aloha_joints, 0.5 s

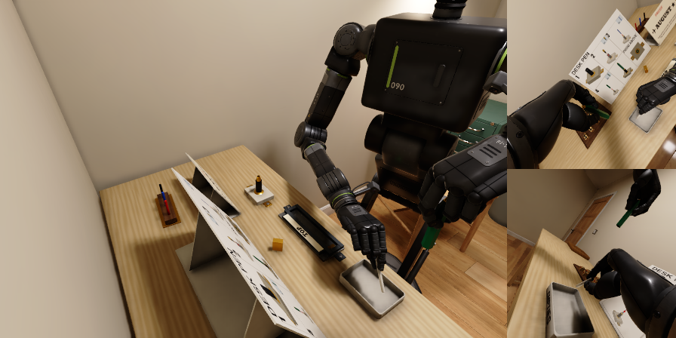R joints 17 12 -49 96 50 -18 -30, 413 140 96, 37 60 -71, 37 61 70, 0, tips 15 38 124, 16 55 126, 6 45 63, -10 43 56, -22 41 51. L joints 76 58 -58 112 81 -75 15, 463 213 325, 0 0 -100, -81 59 0, 6, tips 16 -35 124, 23 -57 125, 6 -55 125, -11 -43 56, -22 -42 51. Torso joints 367. Base. Camera 874 251 633, -55 -61 -57, -73 69 -3
[1.327, 1.016, -1.017, 1.950, 1.408, -1.312, 0.255, 0.06, 0.016, -0.035, 0.124, 0.023, -0.057, 0.125, 0.006, -0.055, 0.125, -0.011, -0.043, 0.056, -0.022, -0.042, 0.051, 0.290, 0.212, -0.861, 1.673, 0.874, -0.311, -0.522, 0.00, 0.015, 0.038, 0.124, 0.016, 0.055, 0.126, 0.006, 0.045, 0.063, -0.010, 0.043, 0.056, -0.022, 0.041, 0.051, 0.367, 0.000, 0.000, 0.000]

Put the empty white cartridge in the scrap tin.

[1.327, 1.016, -1.017, 1.950, 1.408, -1.312, 0.254, 0.00, 0.017, -0.049, 0.119, 0.021, -0.047, 0.121, 0.006, -0.052, 0.124, -0.011, -0.043, 0.056, -0.021, -0.041, 0.052, 0.320, 0.238, -0.928, 1.615, 0.944, -0.224, -0.555, 0.00, 0.017, 0.050, 0.120, 0.018, 0.043, 0.121, 0.006, 0.045, 0.063, -0.010, 0.042, 0.056, -0.021, 0.041, 0.051, 0.367, 0.000, 0.000, 0.000]
